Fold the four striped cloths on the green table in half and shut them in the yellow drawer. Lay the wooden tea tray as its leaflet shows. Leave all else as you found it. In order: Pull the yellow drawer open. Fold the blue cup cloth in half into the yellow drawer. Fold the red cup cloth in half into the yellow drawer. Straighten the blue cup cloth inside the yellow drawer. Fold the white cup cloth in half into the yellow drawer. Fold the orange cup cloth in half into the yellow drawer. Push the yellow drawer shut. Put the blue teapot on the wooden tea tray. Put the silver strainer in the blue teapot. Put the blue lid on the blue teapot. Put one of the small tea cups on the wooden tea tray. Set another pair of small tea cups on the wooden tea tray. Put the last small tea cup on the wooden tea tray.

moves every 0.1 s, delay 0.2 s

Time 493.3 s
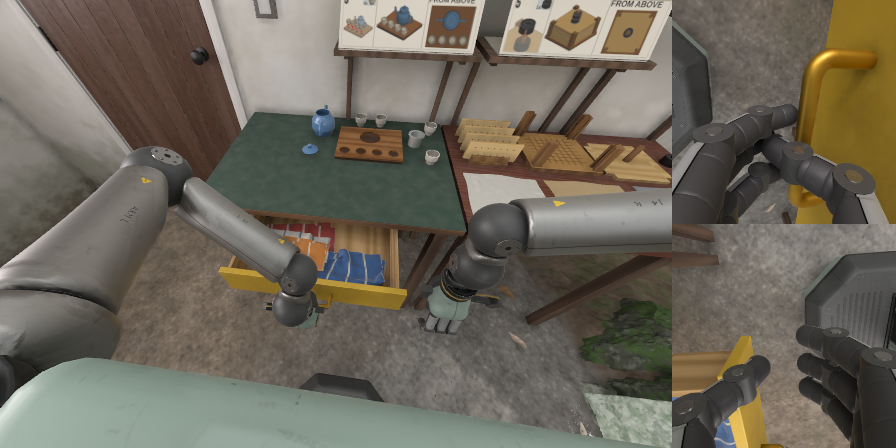C552 R555646298500600500486501401020t500480645i523518647m500518646r477518647e620544287 L480675312504595530514469594000t500493637i523501645m500486649r477501644e425567329

L503499530
L503500530
L503500531r500502500
L503500531
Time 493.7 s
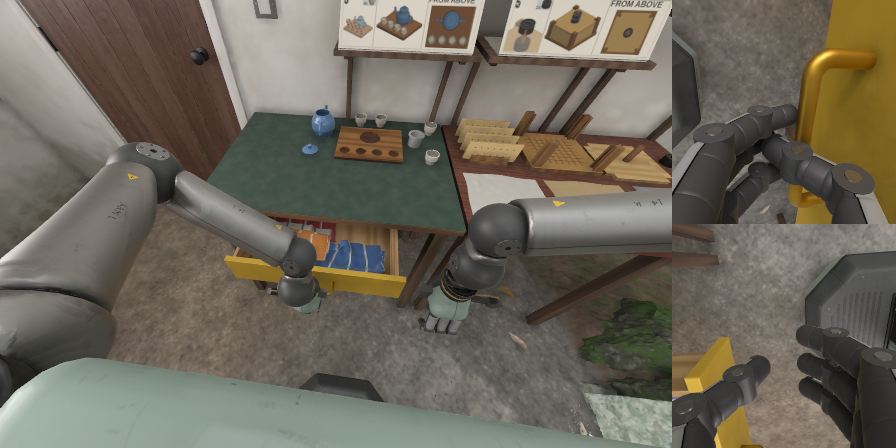C552 R555646298500600500486501401020t500480645i523518647m500518646r477518647e620544287 L481675322504595530514469594000t500493637i523501645m500486649r477501644e422565329

L503500530
L502500529t500505503r500503499
L502500529t500504503i500501499m500516494e502494501
L502500529
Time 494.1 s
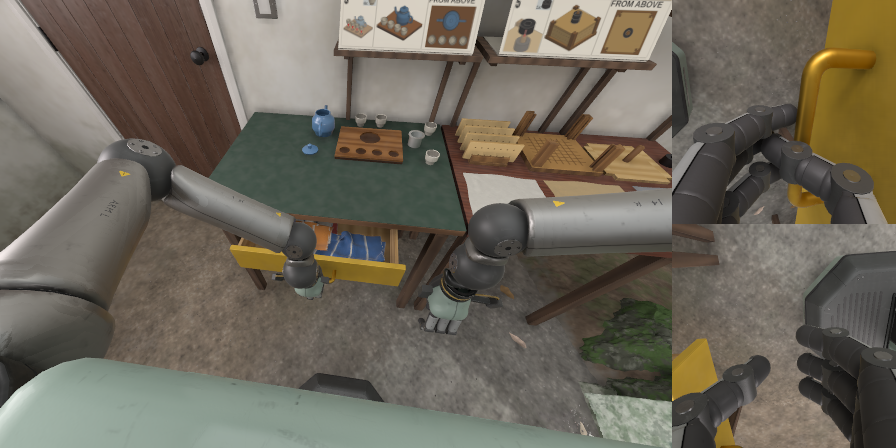C552 R555646298500600500486501401020t500480645i523518647m500518646r477518647e620544287 L483675332504595530514469594000t500493637i523501645m500485649r477501645e420563329

L502500528
L502500527i500501500
L502500526
L502500526
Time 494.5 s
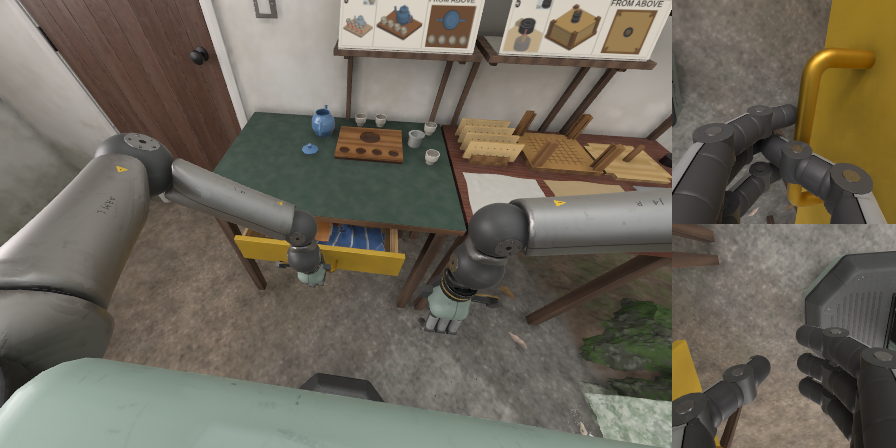C552 R555645298500600501486501401020t500480645i523518647m500518646r477518647e620543287 L484674341504595530514469594000t500493638i523501644m500485650r477502645e421561329

L501500525m500517494r500503499
L501500524
L501500522
L501500521
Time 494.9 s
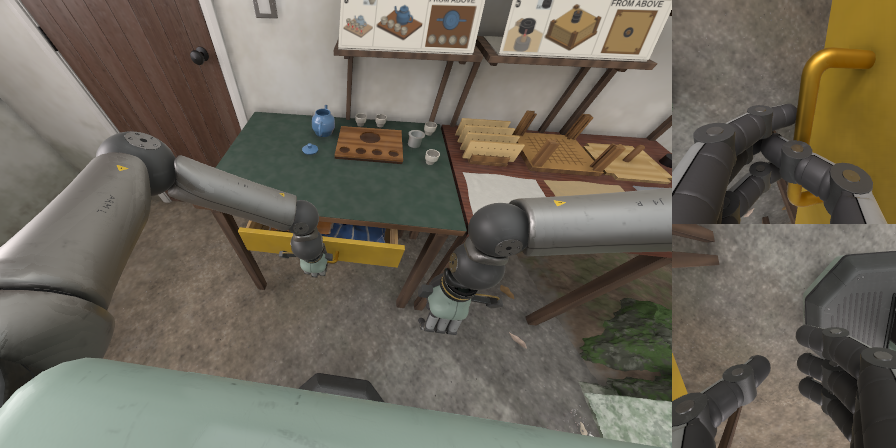C552 R555645298500600500486501401020t500480645i523518647m500518646r477518647e620543287 L485674349504595530514469594000t500493638i523501645m500485650r477502645e422561329

L501500520
L500500518
L500500517
L500500515
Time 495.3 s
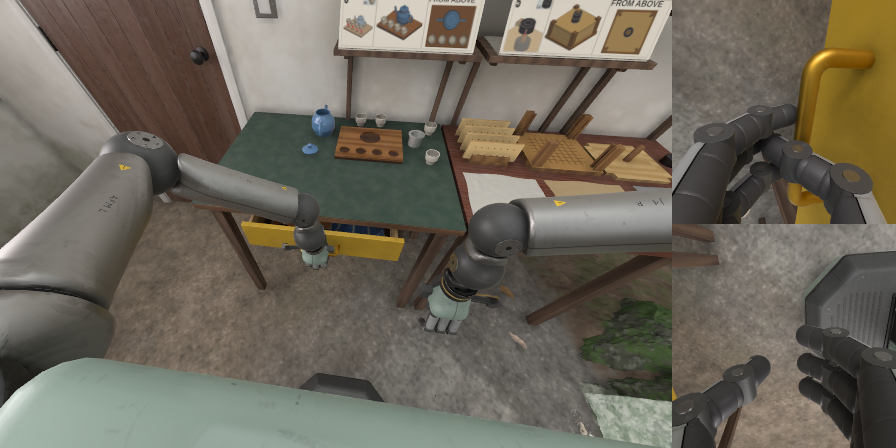C552 R555645298500600500486501401020t500480645i523518647m500518646r477518647e620543287 L486674355504595530514469594000t500493638i523501645m500485650r477502645e423561329

L500500514
L499500511
L499500509
hold
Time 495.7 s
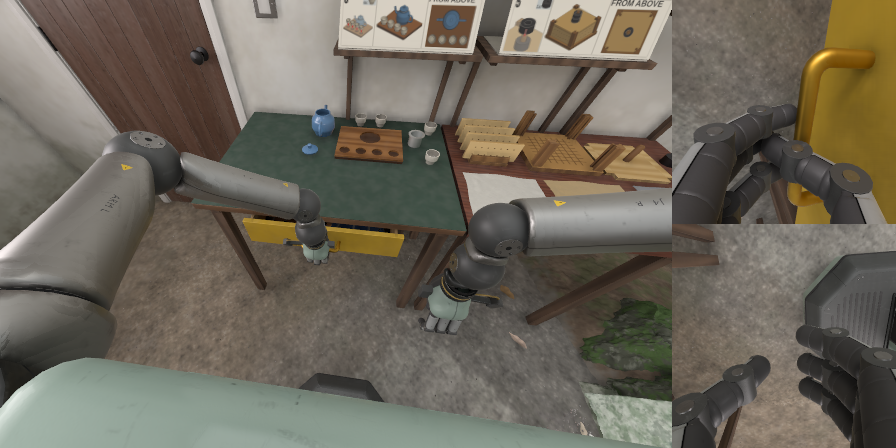C552 R555645298500600500486501401020t500480645i523518647m500518646r477518647e620543287 L487674358504595530514469594000t500493638i523501645m500485650r477502645e424561330

hold
hold
L499501509
L499501512
L499501513
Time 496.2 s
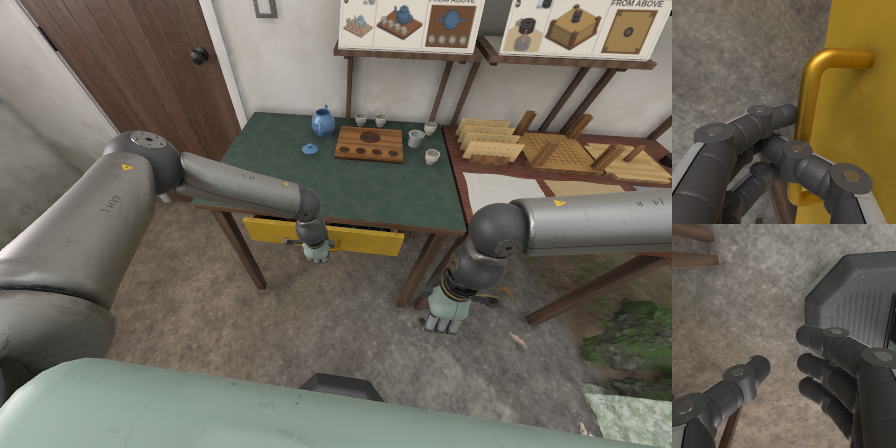C552 R555645298500600500486501401020t500480645i523518647m500518646r477518647e620543287 L487674359504595530514469594000t500493638i523501645m500485650r477502645e424561330

L499501512
L498501512
L498501512
L498501512
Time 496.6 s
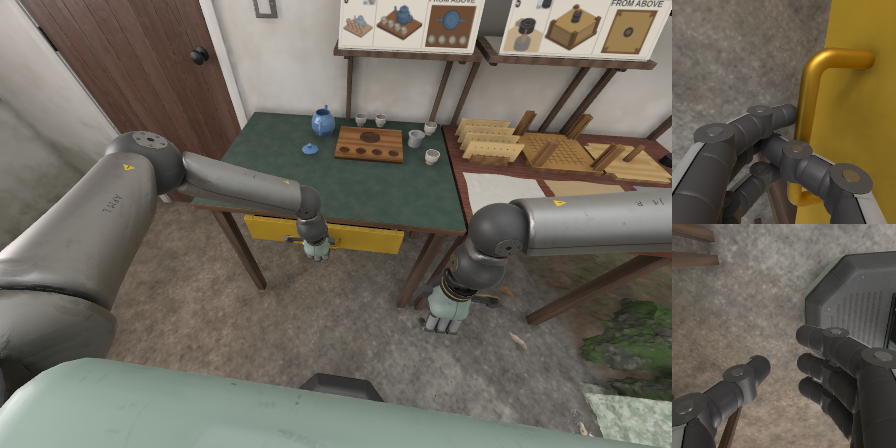C552 R555645298500600500486501401020t500480645i523518647m500518646r477518647e620543287 L487674361505595530514469594000t500493638i523501645m500485650r477502645e424561330

L498501512
L498501512
L498501511
L498501511
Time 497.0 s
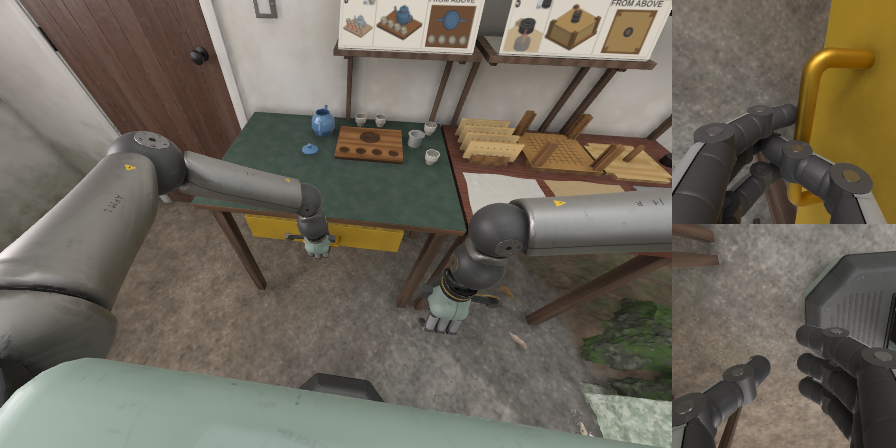C552 R555645298500600500486501401020t500480645i523518647m500518646r477518647e620543287 L487674364505595530514469594000t500493638i523501645m500485650r477502645e425561330

L498501511
L498501512
L498501512
L498501511
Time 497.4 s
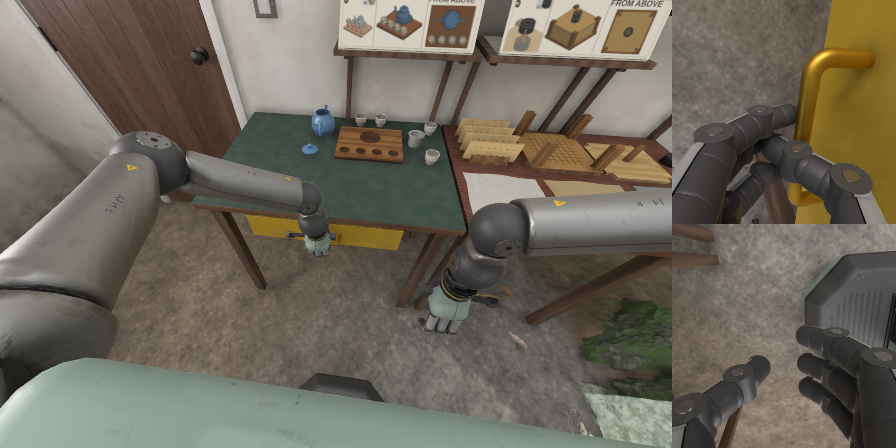C552 R555645298500600500486501401020t500480645i523518647m500518646r477518647e620543287 L488674365505595530514469594000t500493638i523501645m500485650r477502645e425561330

L498501511
L498501511
L498501512
L498501512e506499501
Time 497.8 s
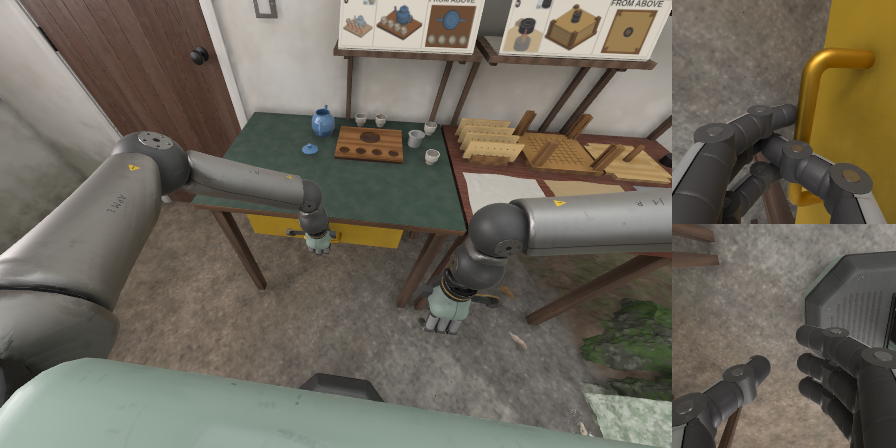C552 R555645298500600501486501401020t500480645i523518647m500518646r477518647e620543287 L488674367505595530514469594000t500493638i523501645m500485650r477502645e426561330

L498501512
L498501511
L498501513t500504503i500502499m500518494
L498501514
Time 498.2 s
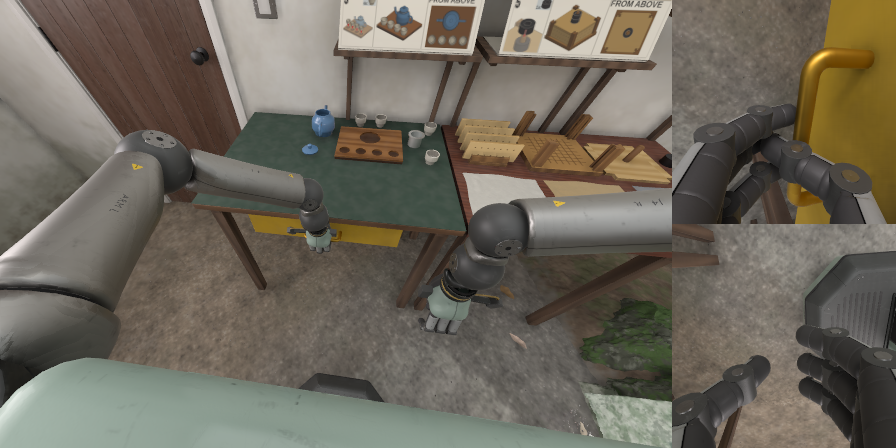C552 R555646298500600501486501401020t500480645i523518647m500518646r477518647e620544287 L488675369504595530514469594000t500492638i523501645m500485650r477502645e427561330

L499501500500500500500r500504498
L498501499i500504499r500505498
Lt500503503i500504499m500520493
L498503505500499500500m500521493
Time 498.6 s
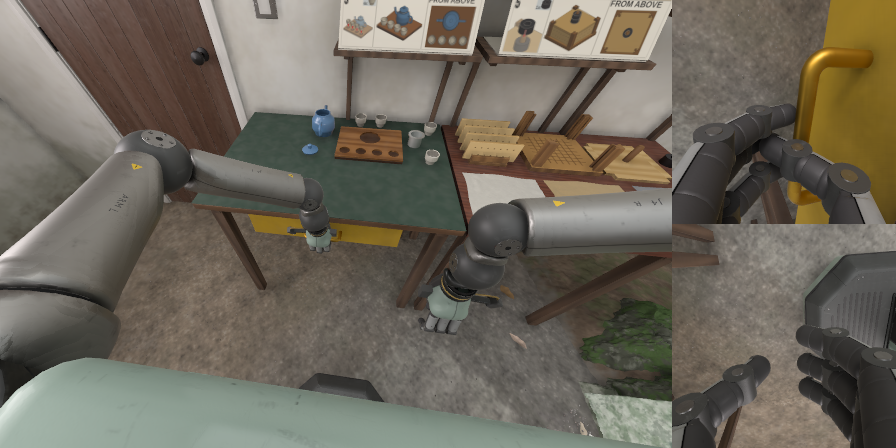C552 R555646298500600500486500401020t500480645i523518647m500518646r477518647e620544287 L488674368504595530515469594000t500492638i523501645m500484651r477502645e427561330

L499503506
Li500502499
R500499501 L498503504500499500500r500502499
R501496503501500500500 L497503496t500509503i500496501m500515494r500496501
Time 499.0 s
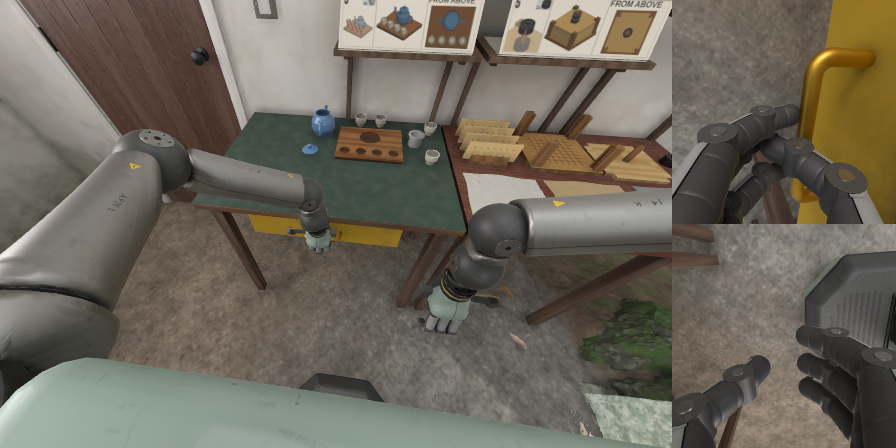C552 R555646298500600501486501401020t500480645i523518647m500518646r477518647e620544287 L488674368504595530515469594000t500492639i523502645m500483651r477503645e427561330

R502493504503500500500 L496502489t500519504i500486501m500503496r500487501
R502491505504500499500 L495500483t500522504i500482502m500494498r500483502
R502490505504500499500 L496495481t500521504i500483502m500493498r500482502
R503490505504500499500 L495490482i500489501m500495498r500488501
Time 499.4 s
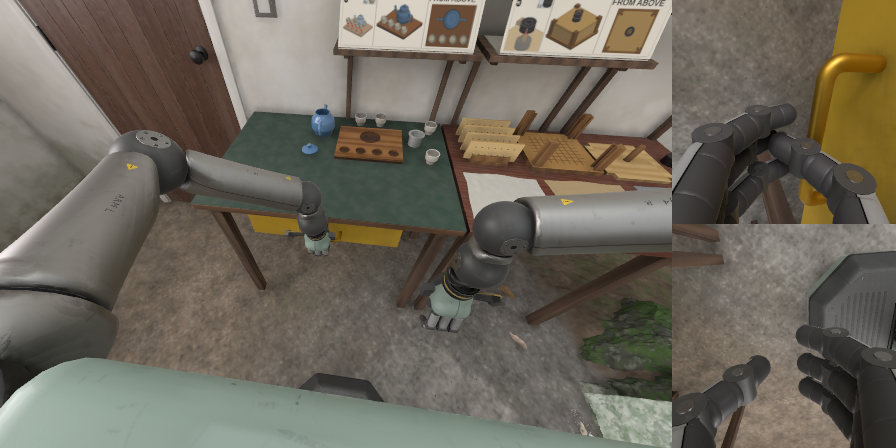C552 R556644299500600503486503401020t500480645i523518647m500518646r477518647e621543285 L487675364504595531514469594000t500501641i523496645m500488649r477497645e426561329

R504490506504500500500 L493485484t500508501r500493500
R504489507504500500500 L491479485500499500500m500500499
R504488508505500499500 L489475486
R504488508505500499500 L487473487e485481497
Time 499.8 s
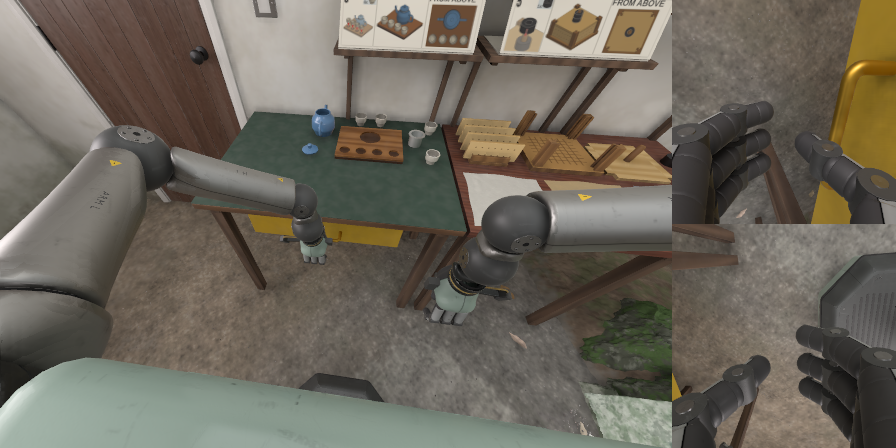C552 R558640302501600509486509401020t500480645i523518647m500518646r477518647e622540283 L484670357504595531514469594018t500518645i523483647m500482647r477483647e421559329

R504488508505500499500 L487471488e485479496
R505487509505500499500 L487471489501500500500e484481494
R505487509505500499500e503492494 L488472489e485483493
R505487508505500499500e501487494 L487474488502500500500e484485493
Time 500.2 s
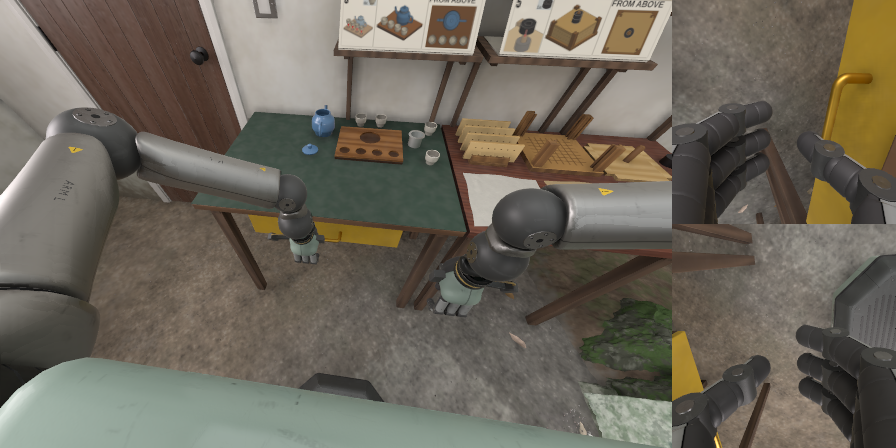C552 R560635306502599516486516402020t500480645i523518647m500518646r477518647e623538280 L479659352504595531513469594020t500519645i523482647m500482647r477482647e414552327

R504485510506500499500e500481495 L488471491
R504487508506500499500e502488494 L487474490502500500500
R504487509505500500500e502493493 L487473491503500500500
R505488509505500500500 L487473491
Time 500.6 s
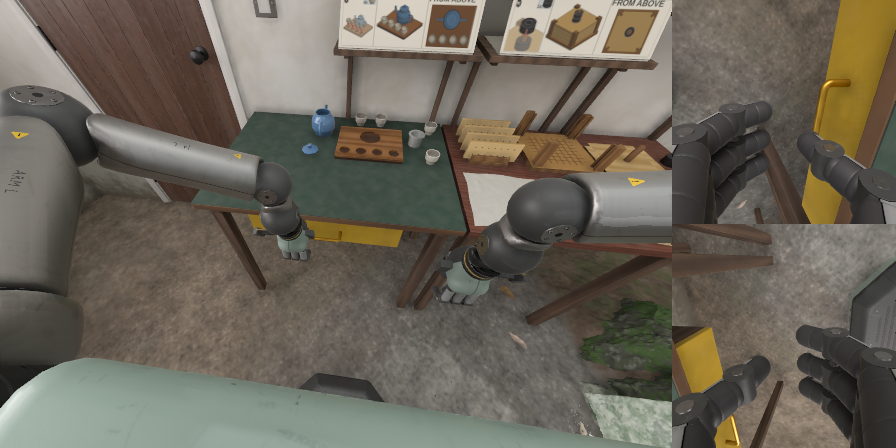C552 R562629311504597524486524404020t500480645i523518647m500518646r477518647e624532278 L474646348505594534513466593020t500519645i523482647m500482647r477482647e407543324

R505488508505500499500 L488473492502500500500
R505487508505500499500 L488474493502500500500
R504488508505500499500 L488475494502500499500
R504489507505500499500 L488476495502500500500
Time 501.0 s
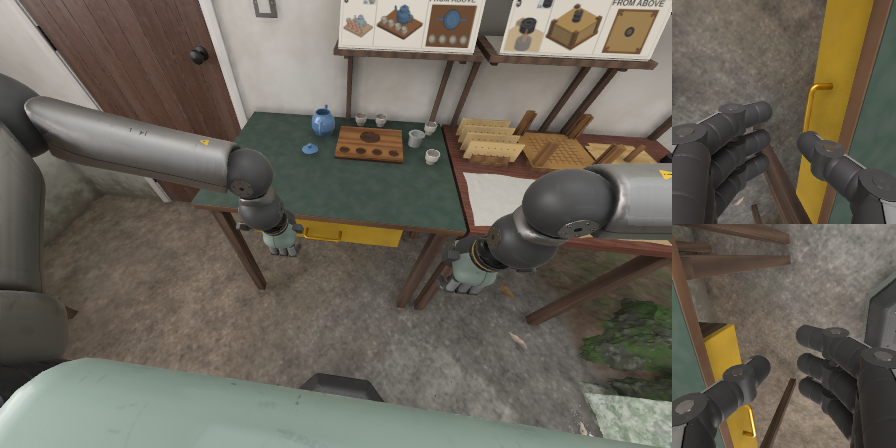C552 R565624315505595531486531406020t500480645i523518647m500518646r477518647e626529274 L468634345505593537513462592020t500519645i523482647m500482647r477482647e399536319

R504489507504500499500 L489477495502499500500
R504490506504500500500 L490478497502499500500
R503491505504500500500 L490480497502500500500
R502492505504500500500 L491482497e490490489
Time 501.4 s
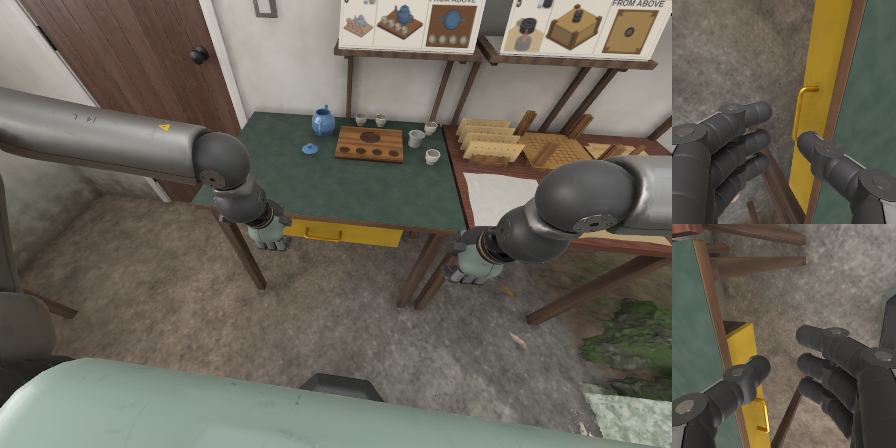C552 R567619319506593537487538408020t500480645i523518647m500518646r477518647e627528272 L463624343506591540512459591020t500519645i523482647m500482647r477482647e393531314

R502493505503500499500 L493484498501500500500
L496491499
R500498500
R500499499 L500499500
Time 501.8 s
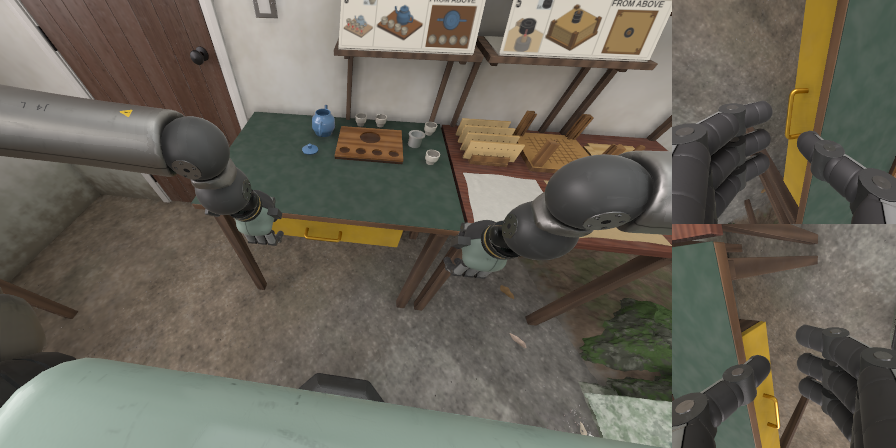C552 R568616321506591542487542410020t500480645i523518647m500518646r477518647e628527270 L460617343506591542512457590020t500519645i523482647m500482647r477482647e388527309

hold
hold
hold
hold
L500499498
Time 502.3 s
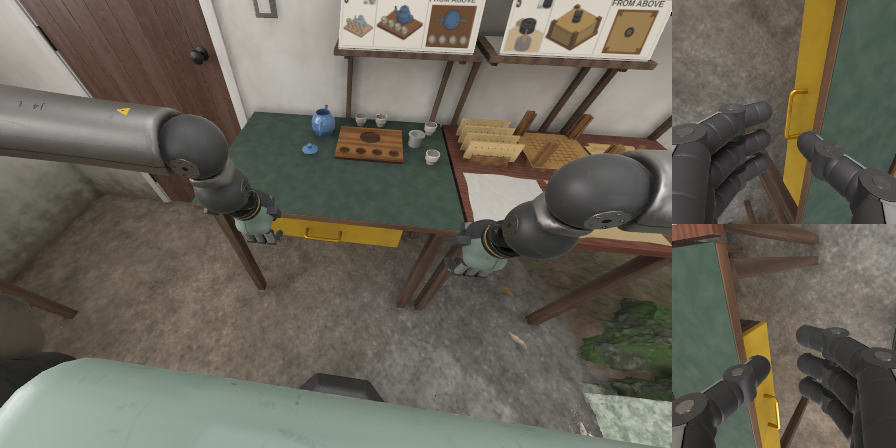C552 R568616321506591542487542410020t500480645i523518647m500518646r477518647e628527270 L460617343506591542512458590020t500519645i523482647m500482647r477482647e388527309

hold
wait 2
B502500500
B507500500
R500500499 L500500500 B515500500
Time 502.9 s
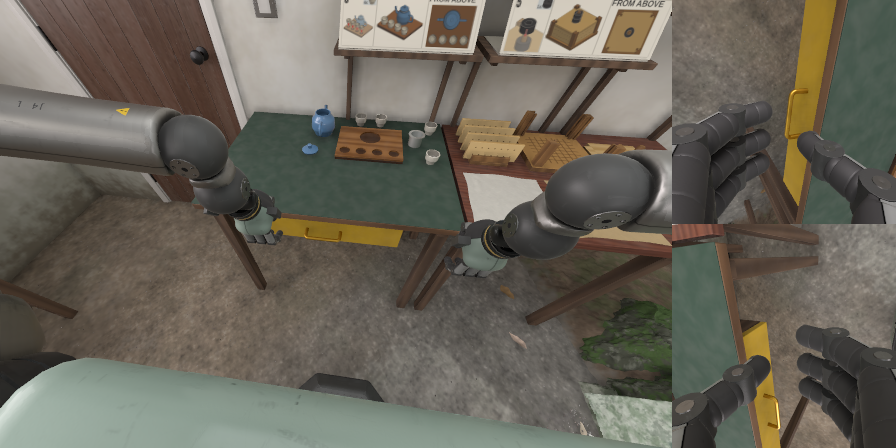C552 R568616321506591542487542410020t500480645i523518647m500518646r477518647e628527270 L460617343506591542512458590020t500519645i523482647m500482647r477482647e388527309

B523500500
B530501500
B536501500
B541501500
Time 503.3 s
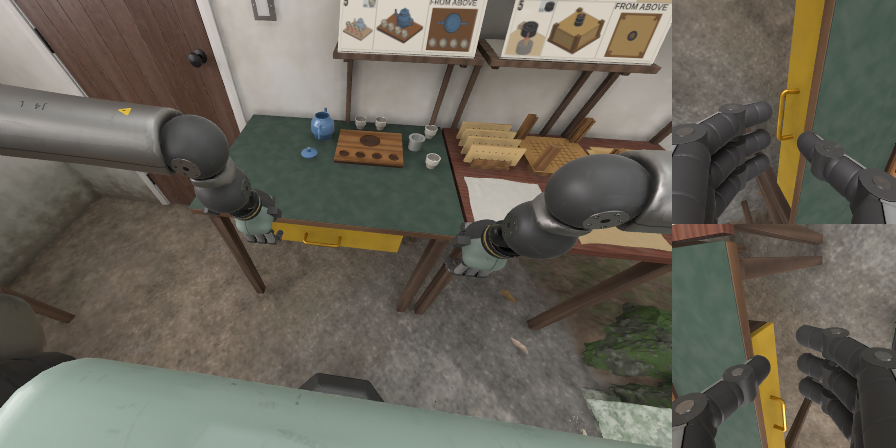C552 R568616322506591542487542410020t500480645i523518647m500518646r477518647e628527269 L460617343506591542512457590020t500519645i523482647m500482647r477482647e388527308

B547500500
B551501500
B554501500
B556501500
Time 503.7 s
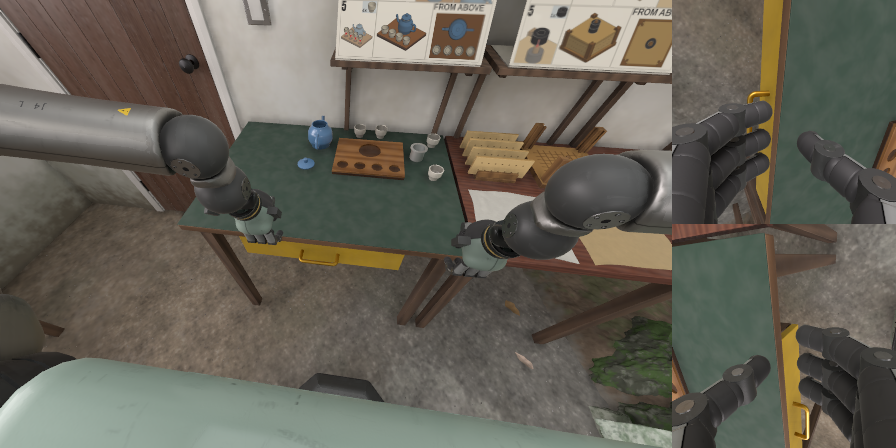C552 R568616321506591542487542410020t500480645i523518647m500518646r477518647e628527268 L460617343506591542512457590020t500519645i523482647m500482647r477482647e387527307

B559501500
B560501500
B559501499
B558501499
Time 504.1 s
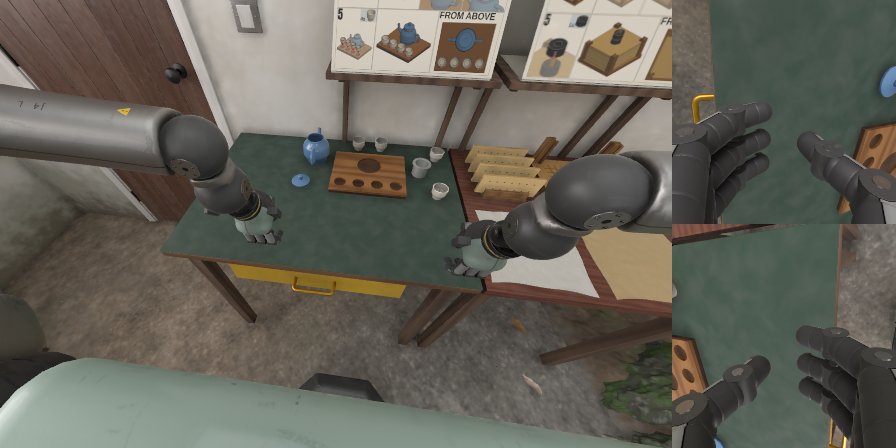C552 R568616321506591542487542410020t500480645i523518647m500518646r477518647e628527267 L460617343506591542512458590020t500519645i523482647m500482647r477482647e387527306

B556501500
B552500500
B549500500
B544501500
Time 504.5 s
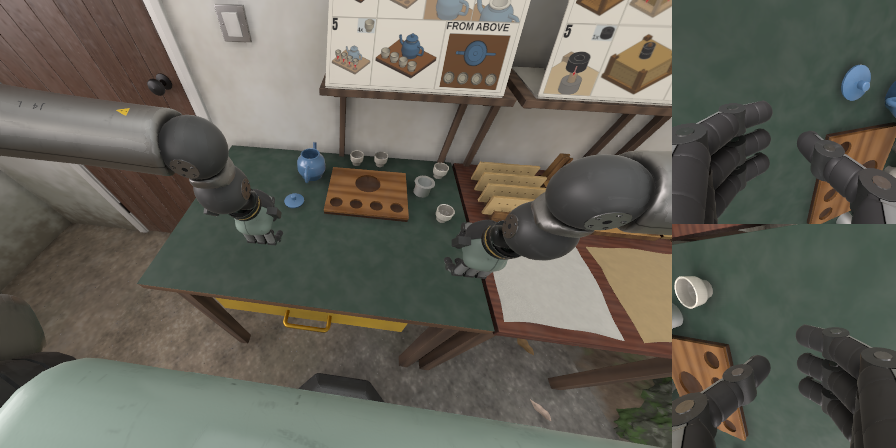C552 R568616321506591541487542410020t500480645i523518647m500518646r477518647e628527266 L460617343506591542512458590020t500519645i523482647m500482647r477482647e387527306

B539501500
B532501500
B527500500
B520500500
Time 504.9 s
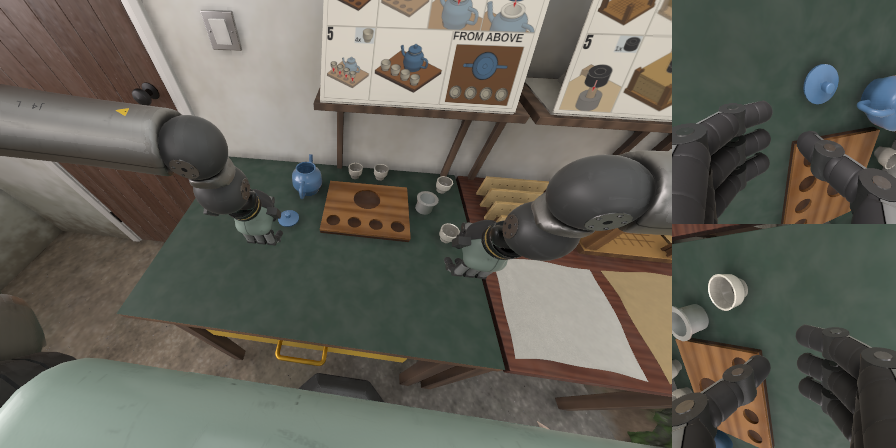C552 R568616320506591541487542410020t500480645i523518647m500518646r477518647e628527267 L460617342506591542512458590020t500519645i523482647m500482647r477482647e387527306

B512500500
hold
hold
hold
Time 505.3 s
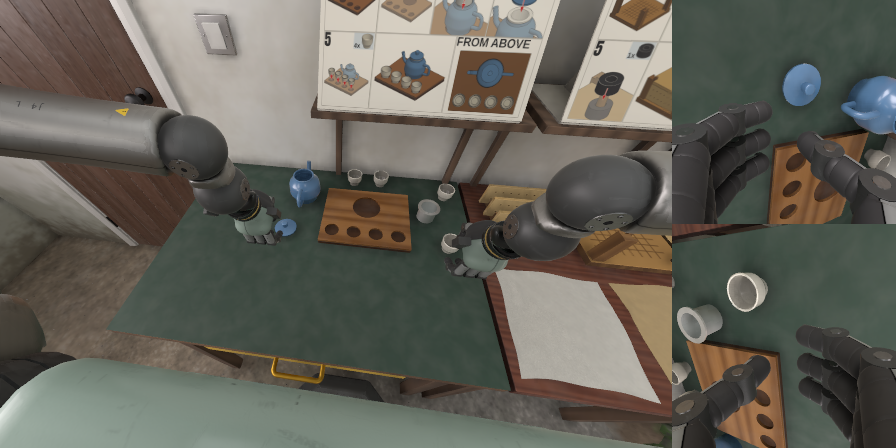C552 R568616320506591541487542410020t500480645i523518647m500518646r477518647e628527268 L460617342506591542512458590020t500519645i523482647m500482647r477482647e387527308

hold
hold
hold
hold
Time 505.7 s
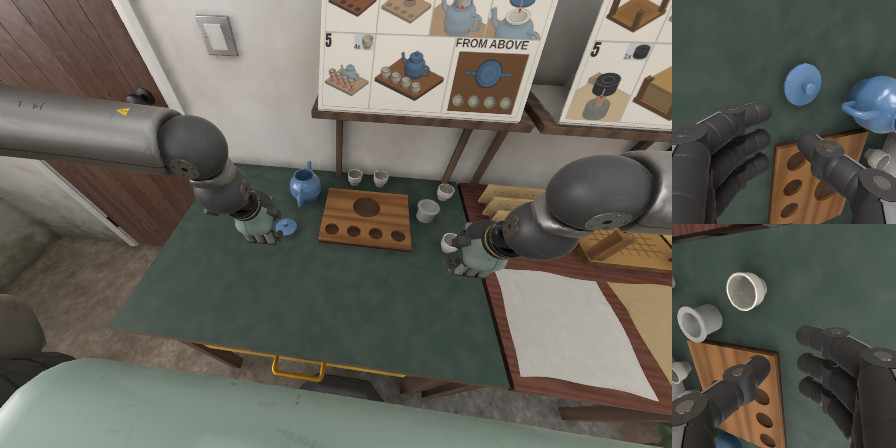C552 R568616321506591542487542410020t500480645i523518647m500518646r477518647e628527270 L460617343506591542512457590020t500519645i523482647m500482647r477482647e388527309

hold
L499497500501503501500t500502500i500498500m500499500r500498500
L498496503502506502500t500505500i500495500m500495500r500495500
L497496504502508502500t500508500i500492500m500492500r500492500
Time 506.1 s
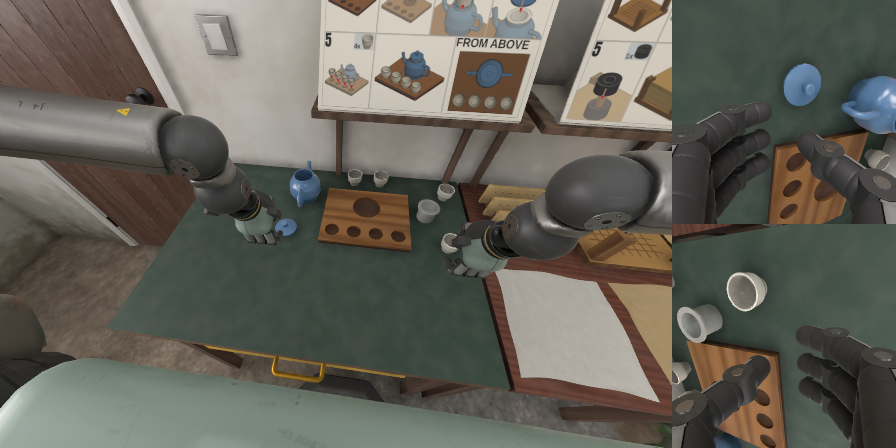C552 R568616321506591542487542410020t500480645i523518647m500518646r477518647e628527270 L460617343506591542513458590020t500519645i523482647m500482647r477482647e388527309

L497496504502508502500t500511500i500489500m500489500r500489500
L497495504503509502500t500512500i500488500m500488500r500488500
L497495505503509502500t500513500i500488500m500488500r500488500
L498495505502509502500t500513500i500488500m500488500r500488500
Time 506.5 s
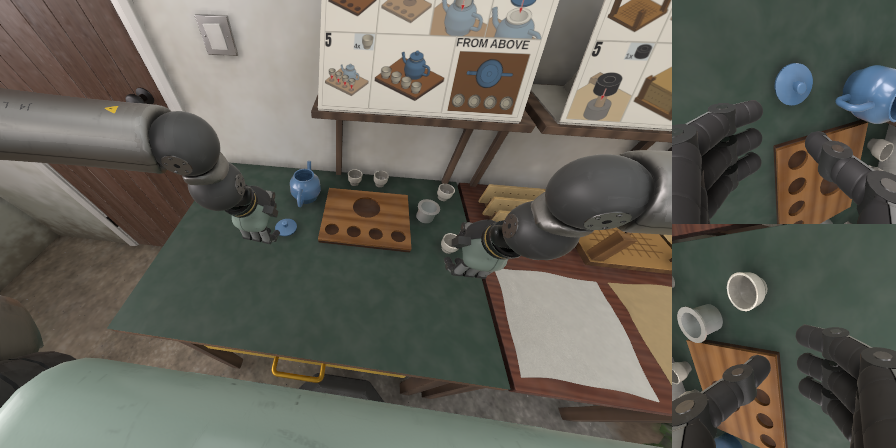C552 R568616321506591542487542410020t500480645i523518647m500518646r477518647e628527270 L459615345508589544524455586036t500527645i523474647m500474647r477474647e385528307

L498495505502510503500t500513500i500488500m500488500r500488500
L497496506503511503500t500513500i500488500m500487500r500488500
L497496506503510503500t500513500i500488500m500487500r500488500
L497496506503511503500t500513500i500488500m500487500r500488500
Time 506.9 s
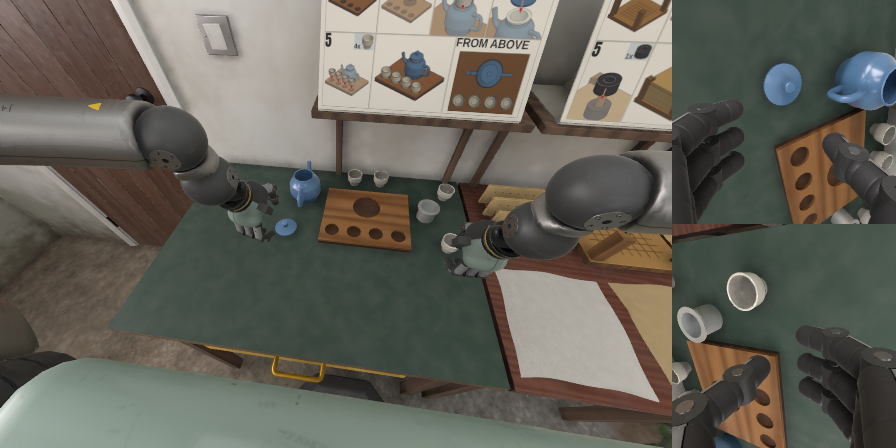C552 R568616321506591542487542410020t500480645i523518647m500518646r477518647e628527270 L458613348511588546539454580063t500541645i523460647m500460647r477460647e381529304

L498496507504512503500t500513500i500487500m500488500r500487500
L498496508504512503500t500513500i500487500m500488500r500487500
L498496508503512503500t500513500i500488500m500488500r500488500
L497497508503512503500t500513500i500488500m500488500r500488500
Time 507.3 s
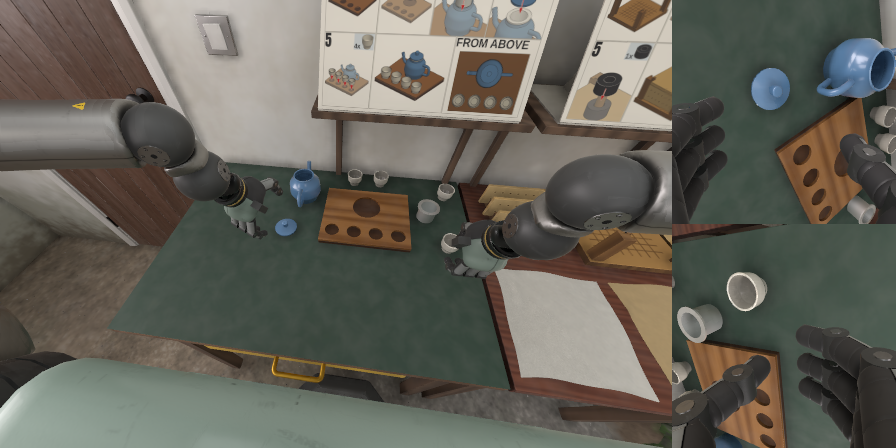C552 R568616321506591542487542410020t500480645i523518647m500518646r477518647e628527270 L457612351515586548554452569092t500555646i523445647m500445647r477445647e377531301

L498497508504512503500t500514499i500488499m500488499r500488499e493501492
L498497508504513503500t500510500i500490500m500490500r500491500e495501493
L499496509504513504500t500508500i500494500m500494500r500494500e495504495
L498497510503513504500t500504500
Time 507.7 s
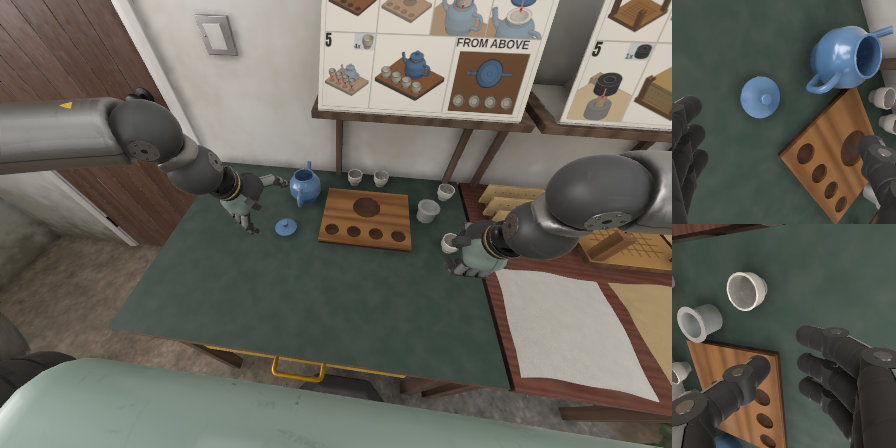C552 R568616321506591542487542410020t500480645i523518647m500518646r477518647e628527270 L456611355520585549568452555122t500570645i523430647m500430647r477430647e374533297

L499498510503514503500
L499498510504514503500
L499498510504514504500
L500498511504514504500
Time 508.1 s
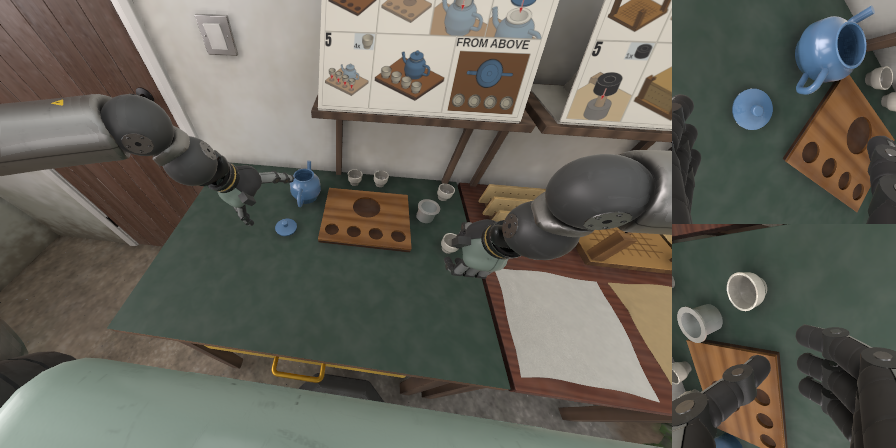C552 R568616321506591542487542410020t500480645i523518647m500518646r477518647e628527270 L456610360526583549580453538126t500575645i523426647m500426647r477426647e371535295

L501498511504513503500
L501498511504514503500
L500499511504514504500
L500499511504514504500
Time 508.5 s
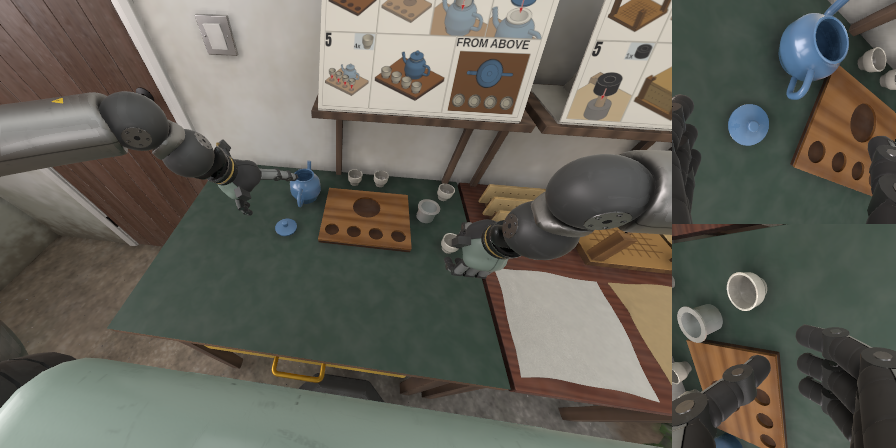C552 R568616321506591542487542410020t500480645i523518647m500518646r477518647e628527270 L456609365531582547588456518126t500576645i523426647m500426647r477426647e370537294

L501499511504514504500
L501499511504513503500
L502500511504513503500e504497505
L502500511504513504500
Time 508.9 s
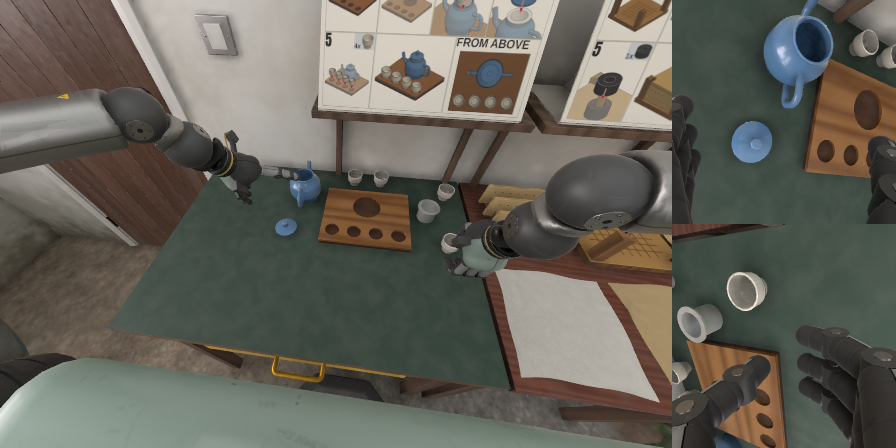C552 R568616321506591542487542410020t500480645i523518647m500518646r477518647e628527270 L457609370536582545592461496126t500576645i523426647m500426647r477426647e371538294

L502500512504513504500
L502502512503513503500
L503502512503513503500
L503503512504512504500
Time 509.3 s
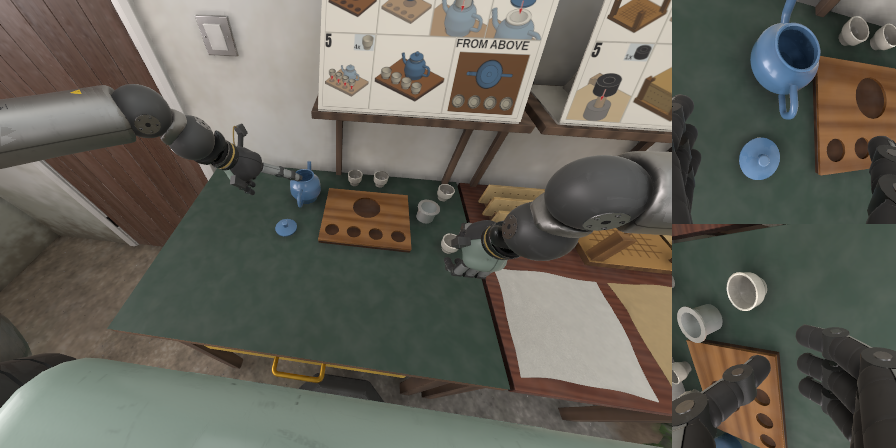C552 R568616321506591542487542410020t500480645i523518647m500518646r477518647e628527270 L457610376541581542591467475126t500576645i523426647m500426647r477426647e372537297

L503503512504512503500
L503503511503512503500
L503503511503511503500
L503503511503511503500
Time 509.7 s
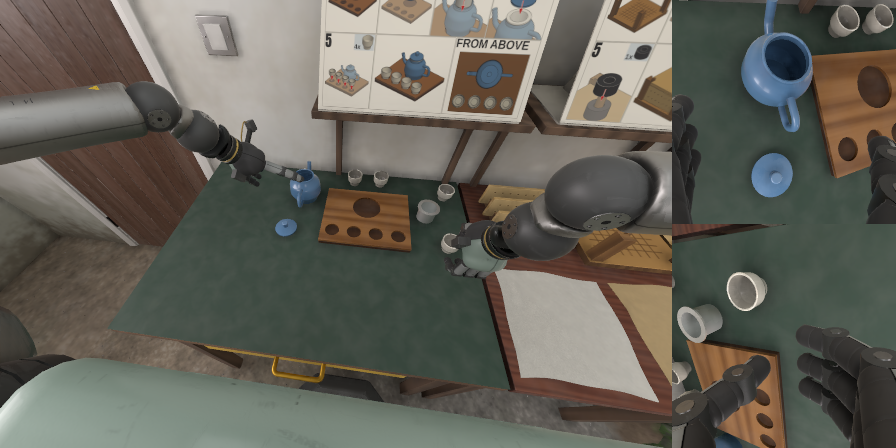C552 R568616321506591542487542410020t500480645i523518647m500518646r477518647e628527270 L459612381545581538586473457126t500576645i523426647m500426647r477426647e375537300

L503504511503511503500
L503503511503510503500
L503503511503510503500
L504503510503509503500
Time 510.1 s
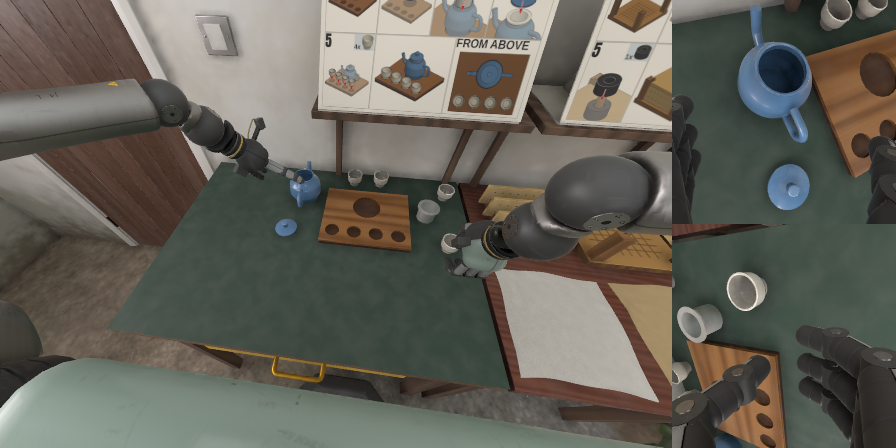C552 R568616321506591542487542410020t500480645i523518647m500518646r477518647e628527270 L460614387547582533578479442126t500576645i523426647m500426647r477426647e380536305

L504504509503509502500
L503504509503509502500
L503503509502508502500
L503502508502507502500e514495510
